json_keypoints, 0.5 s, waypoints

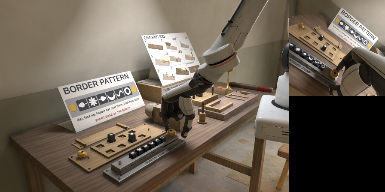R 423 276 60, 1 0 -100, 96 -26 1, 26, tips 22 36 177, 21 107 179, 9 61 105, -14 57 93, -30 55 85. Base. Camera 148 996 413, 47 -84 -29, -88 -48 -3
{"arm": {"points": [421.9, 276.2, 179.7, 400.3, 282.3, 59.6, 445.0, 270.0, 59.9], "thumb": [21.8, 36.4, 176.7], "index": [21.1, 106.6, 178.8], "middle": [8.8, 61.5, 105.3], "ring": [-13.7, 56.9, 93.5], "little": [-30.0, 55.3, 85.0]}, "base": [0.0, 0.0, 0.000]}

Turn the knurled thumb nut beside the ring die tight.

{"arm": {"points": [434.3, 244.0, 178.5, 414.1, 249.4, 58.5, 454.4, 238.1, 58.5], "thumb": [21.9, 36.4, 176.6], "index": [21.3, 96.5, 178.0], "middle": [8.4, 61.9, 104.5], "ring": [-13.8, 56.8, 93.5], "little": [-30.4, 55.2, 85.0]}, "base": [-0.3, -0.1, 0.000]}
